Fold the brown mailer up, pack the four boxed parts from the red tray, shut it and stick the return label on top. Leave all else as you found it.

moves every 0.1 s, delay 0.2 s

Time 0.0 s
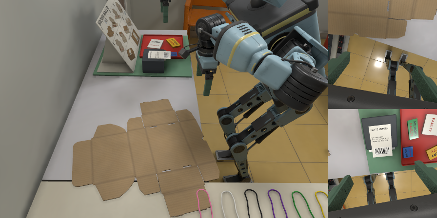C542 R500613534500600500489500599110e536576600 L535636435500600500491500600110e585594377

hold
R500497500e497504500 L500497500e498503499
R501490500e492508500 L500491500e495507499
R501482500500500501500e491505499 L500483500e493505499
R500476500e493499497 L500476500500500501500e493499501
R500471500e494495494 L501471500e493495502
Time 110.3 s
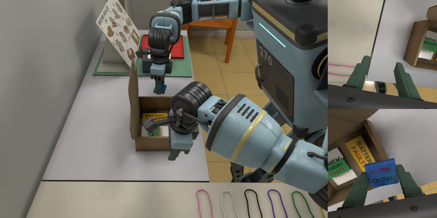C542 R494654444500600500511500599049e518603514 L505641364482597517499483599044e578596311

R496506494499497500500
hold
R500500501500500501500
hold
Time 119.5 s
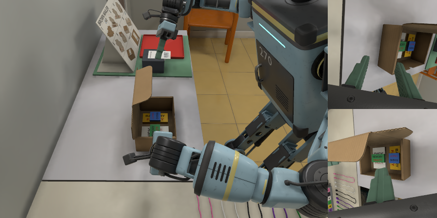C542 R493626465477579442483555582000e541601565 L491652368487575564508436576061e573610317

R458532503496498492500 L462496504e463494532
R463528487497499495500 L464495521e465493535
R479515486499499498500 L478496519e479495524
Le493498509
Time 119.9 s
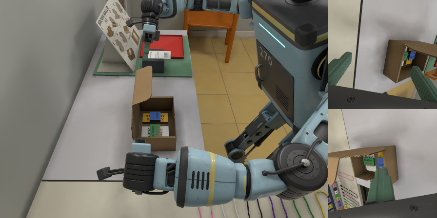C542 R477638472490576436489563576000e537607559 L477650364489576564507436577108e559607329

hold
hold
hold
hold
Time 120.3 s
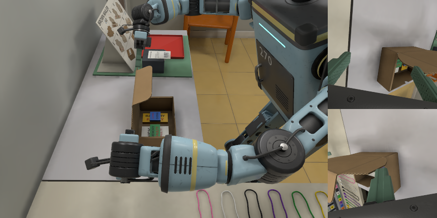C542 R473640470491576435489564576000e535607556 L473649367488576564507437577108e557606332

R499501495 L499500505
R499501489 L500499509
R499501487 L500500512
R500501489 L500501510501500500500
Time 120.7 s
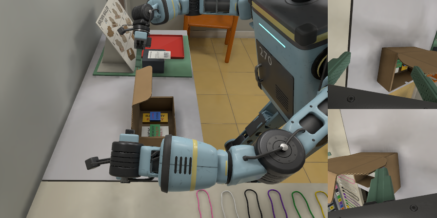C542 R473640468491576435489564576000e534608555 L473649368488576564507437577108e557607332

R503500493 L503500507
R507500494 L507500506
R511500494 L509500507
R513500493499500500500 L510500507
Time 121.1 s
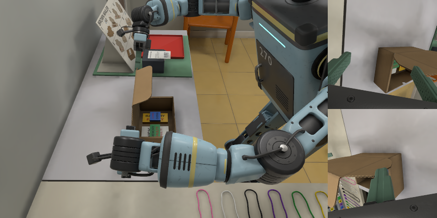C542 R473640466491576436489563577000e534608554 L474649371488576564507436577107e558608330

R513500492 L511500508
R513500492 L512500508
R516500490 L515500511
R518501489 L517501512
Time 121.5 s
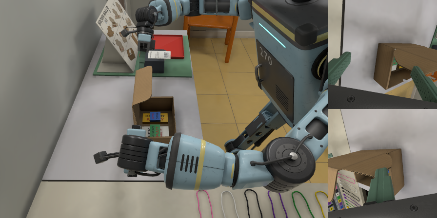C542 R478640464490576436490563577000e535608556 L478649372488576564507436577107e562609326

R518501485 L517501515
R516501481 L515501518e508499492
R513501477 L511501522
R510501476 L508501524
